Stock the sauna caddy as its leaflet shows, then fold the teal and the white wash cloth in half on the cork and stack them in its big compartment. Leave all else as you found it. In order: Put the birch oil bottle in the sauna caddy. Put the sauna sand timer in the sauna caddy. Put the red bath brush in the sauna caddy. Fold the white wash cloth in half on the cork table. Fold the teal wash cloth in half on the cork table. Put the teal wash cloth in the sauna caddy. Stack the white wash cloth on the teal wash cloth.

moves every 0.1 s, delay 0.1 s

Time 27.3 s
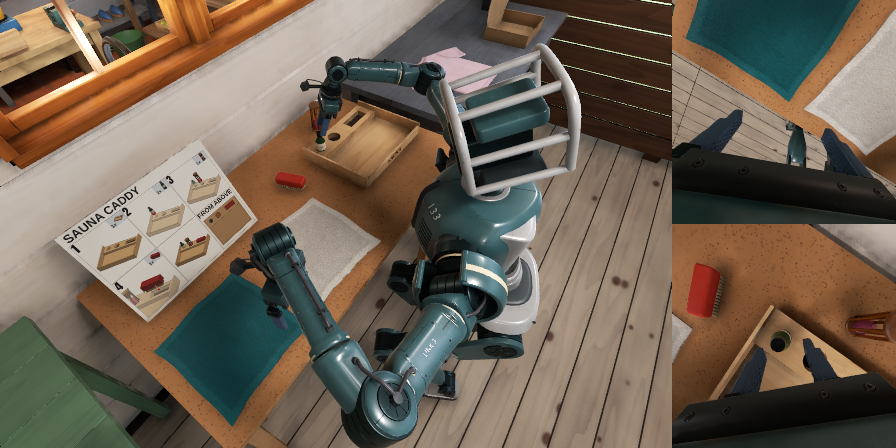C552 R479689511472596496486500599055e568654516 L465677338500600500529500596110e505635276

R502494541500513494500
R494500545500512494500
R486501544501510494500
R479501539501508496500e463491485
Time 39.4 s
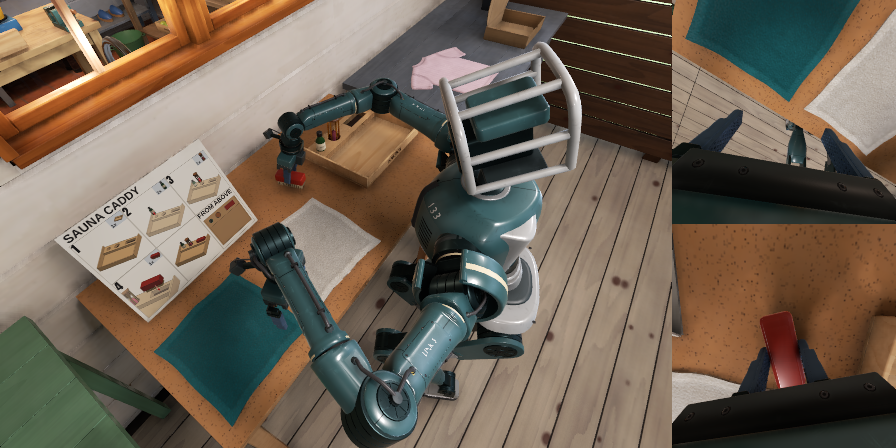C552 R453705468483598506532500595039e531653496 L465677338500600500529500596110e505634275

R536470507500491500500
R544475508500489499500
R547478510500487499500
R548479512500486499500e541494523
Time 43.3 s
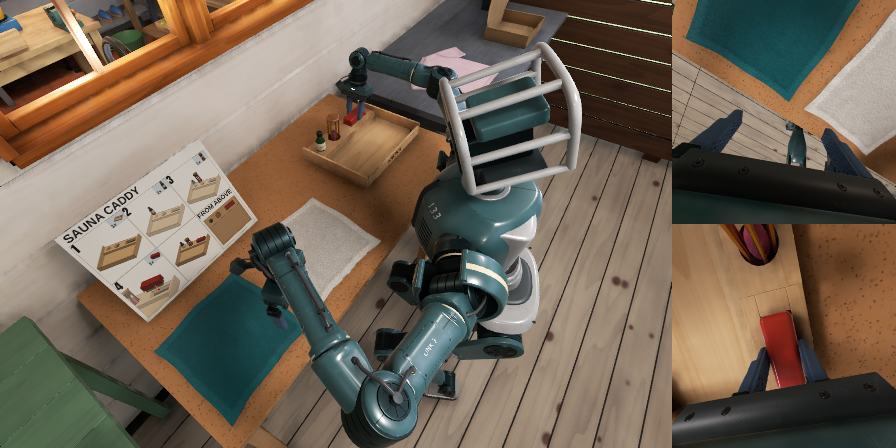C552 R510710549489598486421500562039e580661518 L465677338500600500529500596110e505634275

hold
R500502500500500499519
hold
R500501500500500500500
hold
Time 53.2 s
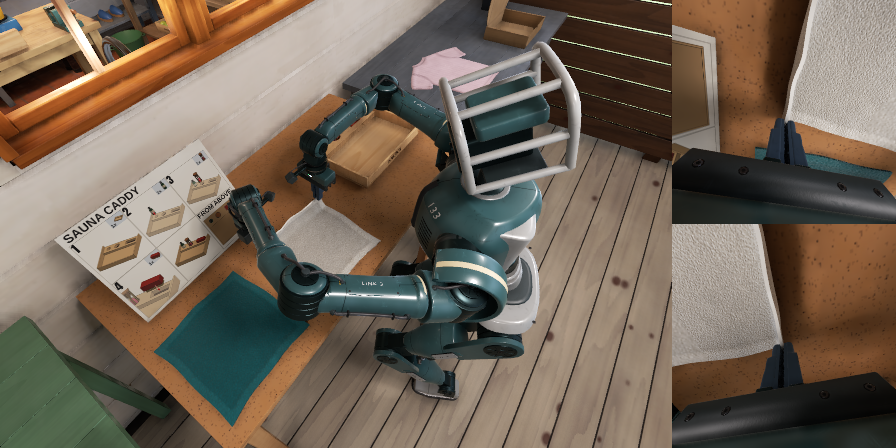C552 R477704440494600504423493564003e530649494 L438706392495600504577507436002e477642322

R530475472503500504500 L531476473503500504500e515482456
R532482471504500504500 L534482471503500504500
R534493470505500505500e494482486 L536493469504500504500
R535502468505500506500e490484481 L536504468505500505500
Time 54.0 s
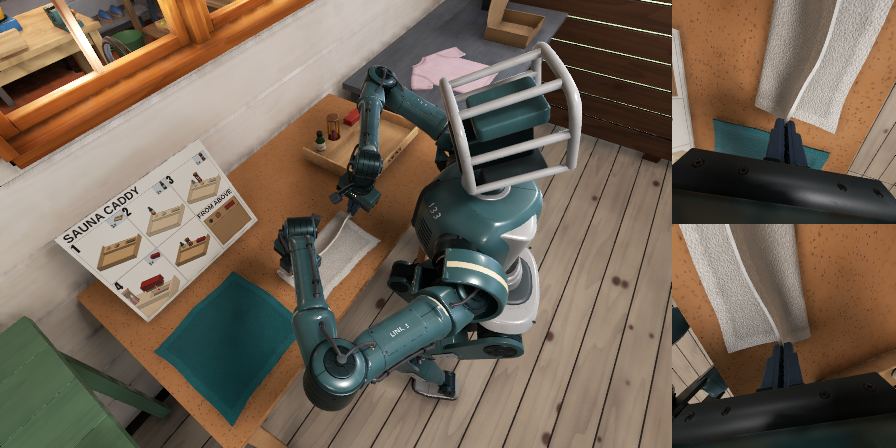C552 R504700415480596517426474562003e522638478 L465702368480596517574527438002e493643283

R525526477503500504500 L526527478503500503500
R523526479502500503500 L524526480503500503500
R518521484502500502500 L519521485502500503500
R512515489501500502521 L513515490501500502521
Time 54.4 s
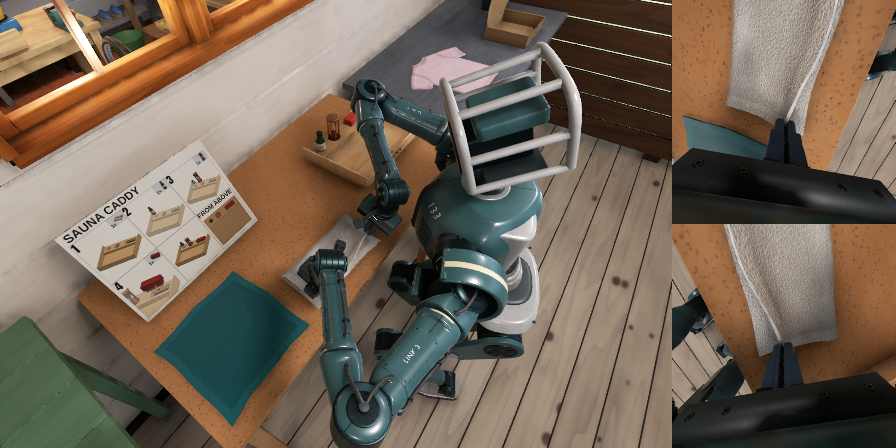C552 R515711405475594521427467560003e514640464 L476713358475594521573533440002e502652272

R506508495 L506508495501500501500
R502504498500500500500 L502504498
hold
R500500500
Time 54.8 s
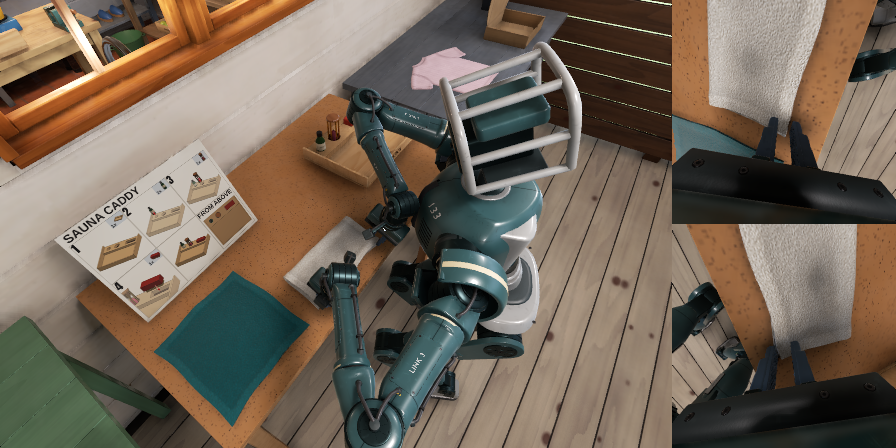C552 R517714403473594522428466560024e513641461 L478716356473594522572535440023e504654270

L499500500
hold
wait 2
R500493500499500498500 L501492499498500498500
R498486500497500496500 L499485499496500495500
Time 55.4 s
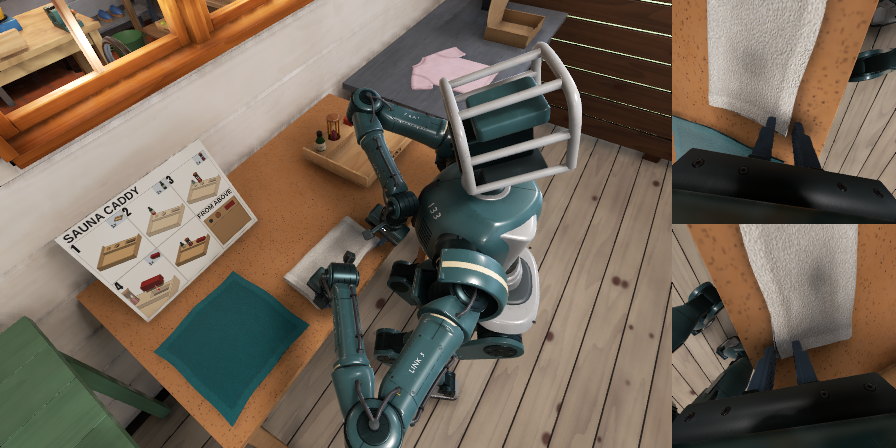C552 R517713403475594521427467560024e513641461 L478715356475594521573533440023e503653271

R487483501496499495500 L485483500494498493500e489483511
R473485503496498495512 L469484500494497492512e484482519
R461491505497497496500 L457489501494496492500e481485522
R454497506498496497500 L451494501495495492500e478490527
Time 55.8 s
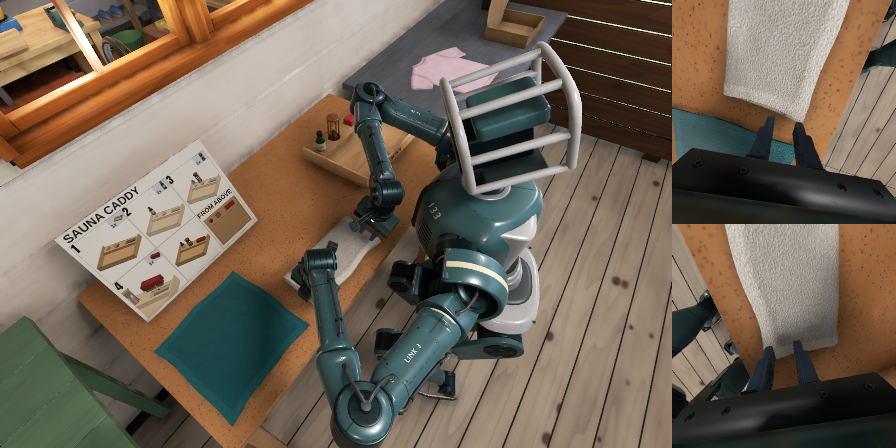C552 R507707404481597515424475560035e516641470 L467708356485598512578519440035e497646278

R451500506498496496500 L448497501495495493500e477493529
R451501506497497495500 L447498501495495494500e478494530
R451501506496496495500 L447498501495495494500e477495535
R451501506496496494500 L447497501495495494500e477498539
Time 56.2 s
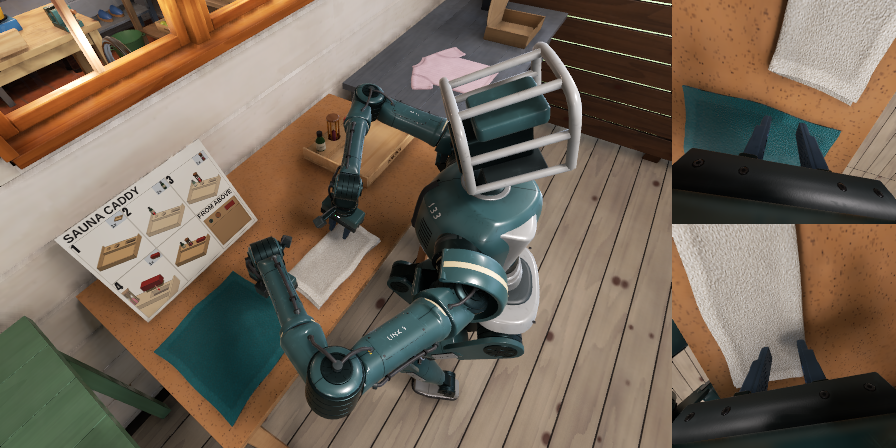C552 R486707407487599510419484556036e516646473 L445708357496600504584506445035e487644292

R451501506496496494500 L449497501495495494500e478502541
R451502506495496494500 L452497501495495494500e480503544
R452504505495496494500 L463498501497496496500
R452505505496496494500 L476499500498497498500
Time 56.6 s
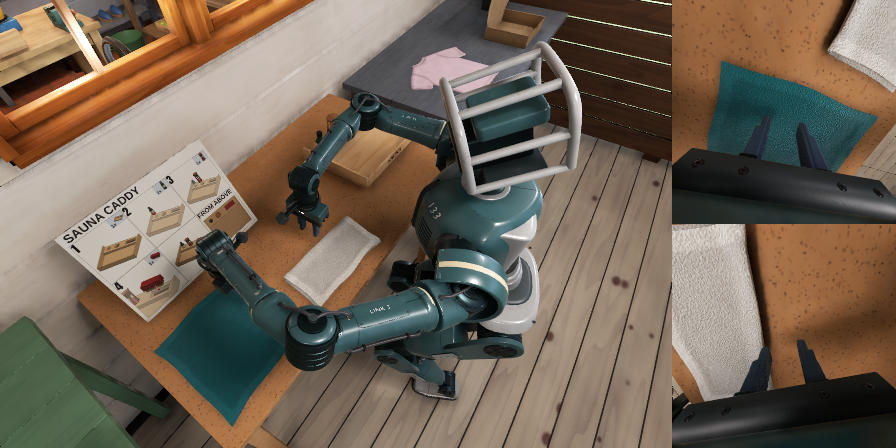C552 R464708410497600503415496552036e513652467 L426707358506600498587494451035e479645309

R454506504496497495500 L488500499
R458506504496497495500
R468506503497497497500
R480504501498498498500
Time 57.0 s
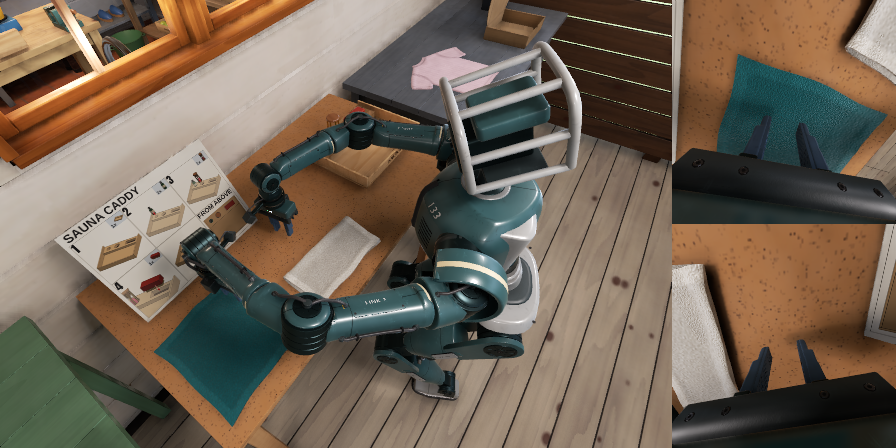C552 R447710413505600497413506549036e508657453 L423707358506600497588493452035e478645312

R489502500
hold
hold
hold
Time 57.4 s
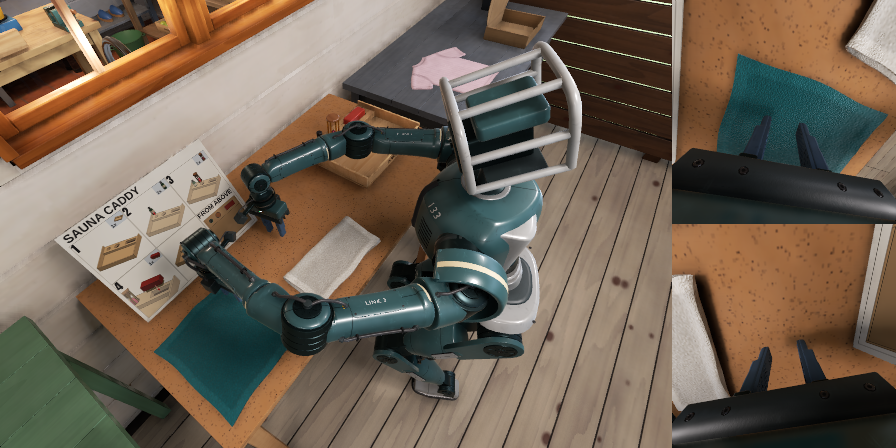C552 R444711413506600496412507548036e508658449 L423707357506600497588493452035e478645312

hold
B500502499
B501505498
B502510497
B503515496
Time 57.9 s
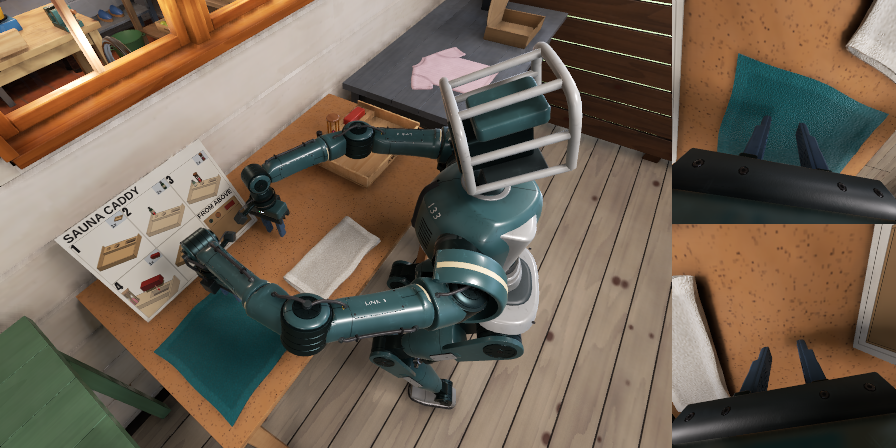C552 R444711412506600496413507548036e507658448 L422707357506600497587493452035e477645311

B504519494
B505522493
B506526492
B507529492
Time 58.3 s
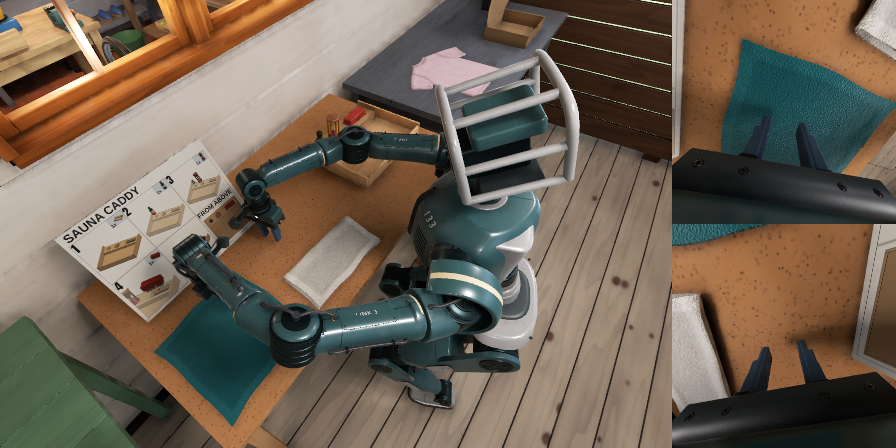C552 R440711407506600496414507550036e504658441 L417707352506600497587493450035e470645305

B507532491
B508534490
B508535489
B508537488
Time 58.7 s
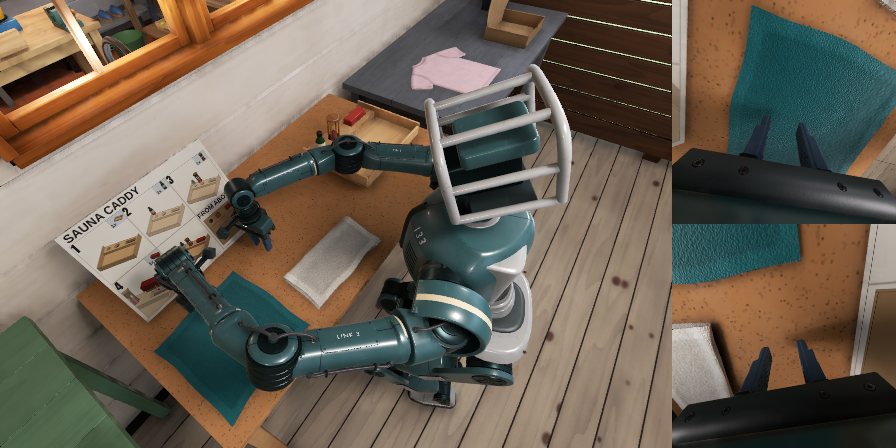C552 R434711398506600496415507552036e498658430 L409707344506600497585493448035e461645295

B508538488
B509538488
B509537489
B509536489
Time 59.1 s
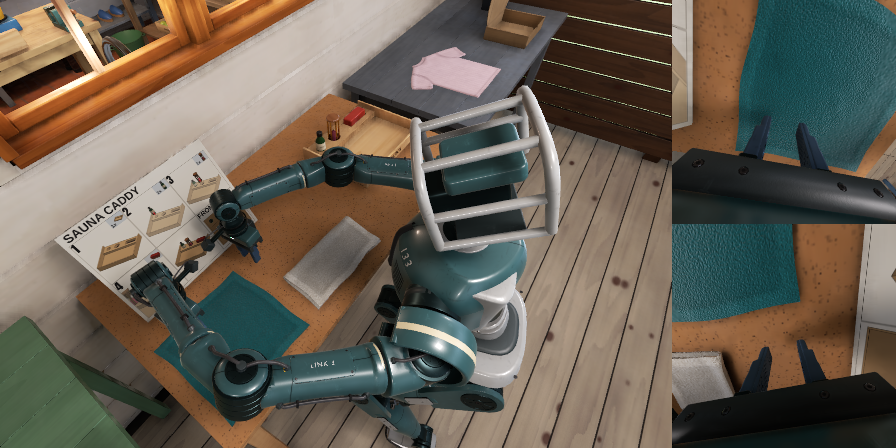C552 R426711389506600496417507555036e491658419 L399707336506600496583493445035e449645285

B508536489
B508534489
B507532490
B506529491
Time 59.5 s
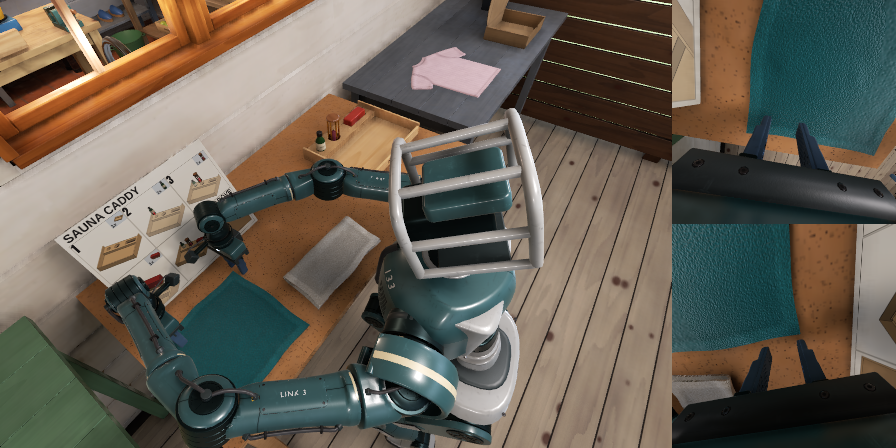C552 R418711380506600496419507558036e485658408 L390707328506600496581493442035e438645276

B506525493
B505522494
B504518494
B503514495
